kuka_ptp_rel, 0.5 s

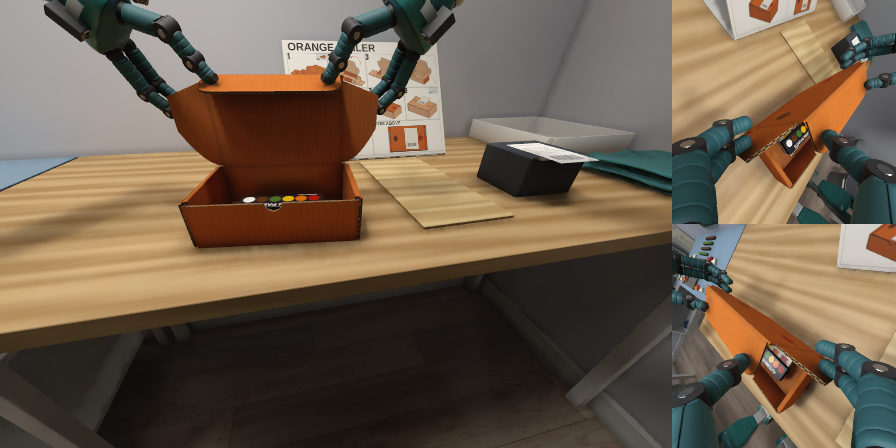R joints 105 55 -84 81 -50 50 -94, 590 -23 975, 7 68 -73, 63 -59 -49, 72, tips 0 -45 146, 12 42 147, -12 45 147. L joints 68 64 -31 87 -75 75 -87, 576 198 973, 17 -65 -74, -51 -70 50, 74, tips 0 49 145, 12 -42 147, -12 -43 147. Torso joints 438. Base. Head 0 32. Camera 194 0 998, 85 0 -53, 0 -100 0

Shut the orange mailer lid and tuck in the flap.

R: PTP_REL {A1 8.18, A2 0.91, A3 -9.32, A4 6.58, A5 -5.57, A6 -5.04, A7 24.55}
R: GRIP(30.4)
R: SET_thumb({thumb_x 0.0, thumb_y 20.3, thumb_z -4.9})
R: SET_index({index_x 0.0, index_y -16.2, index_z -3.0})
R: SET_middle({middle_x 0.0, middle_y -14.7, middle_z -2.8})
L: PTP_REL {A1 2.25, A2 2.98, A3 -3.64, A4 7.33, A5 -6.40, A6 -1.18, A7 23.58}
L: GRIP(42.9)
L: SET_thumb({thumb_x 0.0, thumb_y -18.4, thumb_z -2.2})
L: SET_index({index_x 0.0, index_y 13.0, index_z -2.9})
L: SET_middle({middle_x 0.0, middle_y 12.0, middle_z -3.0})
